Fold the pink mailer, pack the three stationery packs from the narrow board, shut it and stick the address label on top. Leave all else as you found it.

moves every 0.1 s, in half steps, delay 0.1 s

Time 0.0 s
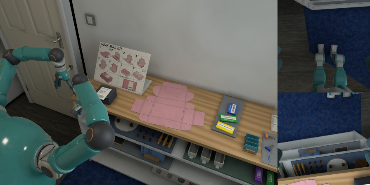C540 R436700436501600501415500552126t500425646i512574647m488574647e466645367 L392706500500600500585500447126t500575645i512426647m488426647e321662519

hold
R500494500e490488495 L500494500
R499480499501500499500e472462485 L499478499501500499500e506502503
R497462497e455434476 L497458497e508496503
R496448496501500499500e446418474 L497446497501500499500e509482497
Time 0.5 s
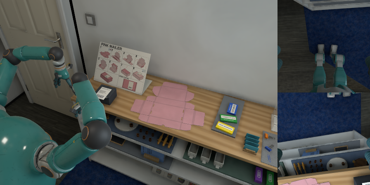C540 R436698436501600501415500552126t500425646i512574647m488574647e463642366 L392704499501600501585500447126t500575645i512426647m488426647e321662519

R497442497501500499500e443416477 L500442497501500499500e506470492
R500446497503500500500e447424482 L500446497503500500500e503466489
R501454499e464434488 L499454499e499464484
R499460499e480444494 L499460499e495462483
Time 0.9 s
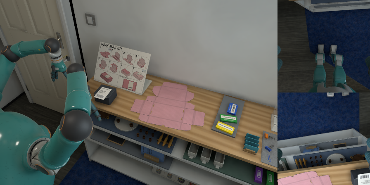C540 R435685435502600503415500552126t500425646i512574647m488574647e451625361 L392690499502600502585500447126t500575645i512426647m488426647e323656518

R500462500e490450498 L500462500e494462479
R500462500e496456501 L500462500e494464476
R501468501e500462503 L501470501e494470473
R504482504497500500500e495466510 L503486506497500500500e494480470
